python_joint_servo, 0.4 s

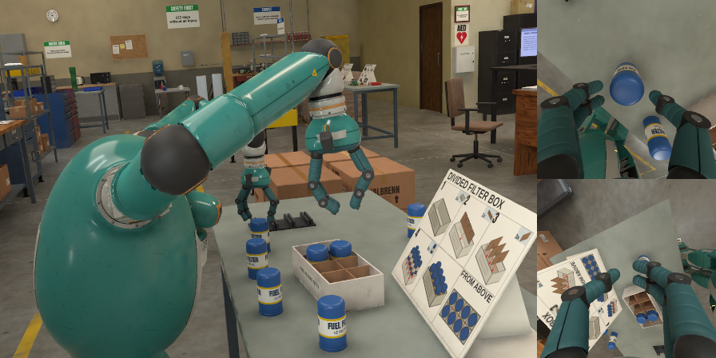R joints 105 101 -66 107 109 -106 -127, 379 -406 320, 11 -6 -99, -93 33 -13, 17, tips 0 -18 145, 12 16 146, -12 16 146. L joints 94 89 -82 136 -83 77 26, 322 257 110, 0 -1 -100, 75 -66 0, 63, tips 0 41 145, 12 -40 146, -12 -39 146. Torso joints 476. Base. Camera 120 -1267 576, 15 96 -23, 98 -17 -7
right.servo_j([1.837, 1.760, -1.143, 1.869, 1.902, -1.851, -2.218])
right.gripper.move(0.017)
right.move_thumb(0.000, -0.018, 0.145)
right.move_index(0.012, 0.016, 0.146)
right.move_middle(-0.012, 0.016, 0.146)
left.servo_j([1.636, 1.546, -1.425, 2.376, -1.441, 1.350, 0.453])
left.gripper.move(0.063)
left.move_thumb(0.000, 0.041, 0.145)
left.move_index(0.012, -0.040, 0.146)
left.move_middle(-0.012, -0.039, 0.146)
torso.move(0.476)
base.move(0.000, 0.000, 0.000)

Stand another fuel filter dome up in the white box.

right.gripper.move(0.018)
right.move_index(0.012, 0.017, 0.146)
left.servo_j([1.595, 1.523, -1.444, 2.377, -1.499, 1.326, 0.476])
left.gripper.move(0.050)
left.move_thumb(0.000, 0.033, 0.145)
left.move_index(0.012, -0.032, 0.146)
left.move_middle(-0.012, -0.032, 0.146)
